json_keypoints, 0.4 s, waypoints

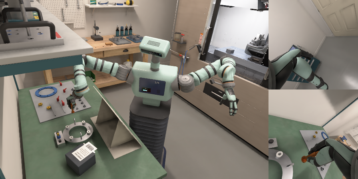R 390 -480 153, -1 0 -100, -32 -95 0, 3, tips 13 31 104, 20 48 106, 5 45 105. L 330 448 304, 0 0 -100, -91 -42 0, 81, tips 13 10 103, 18 -89 104, 3 -90 105. Base. Camera 1263 118 882, -85 -18 -50, -23 97 5
{"right": {"points": [390.7, -479.6, 273.2, 393.6, -469.2, 153.1, 386.3, -490.6, 153.2], "thumb": [13.2, 31.2, 104.0], "index": [19.5, 47.9, 105.6], "middle": [5.2, 45.0, 104.9]}, "left": {"points": [329.6, 447.9, 424.4, 284.0, 427.1, 304.3, 375.2, 469.5, 304.4], "thumb": [12.7, 10.3, 103.3], "index": [17.8, -89.0, 104.3], "middle": [3.4, -89.5, 105.2]}, "base": [0.0, 0.0, 0.000]}

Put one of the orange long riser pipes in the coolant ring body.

{"right": {"points": [526.1, -419.0, 264.1, 524.4, -408.9, 144.1, 527.5, -428.6, 144.1], "thumb": [14.2, 45.3, 98.9], "index": [17.5, 36.0, 100.6], "middle": [5.0, 40.1, 102.2]}, "left": {"points": [329.5, 448.5, 423.9, 284.1, 427.6, 303.8, 375.3, 470.0, 304.1]}, "base": [0.3, 0.1, 0.000]}
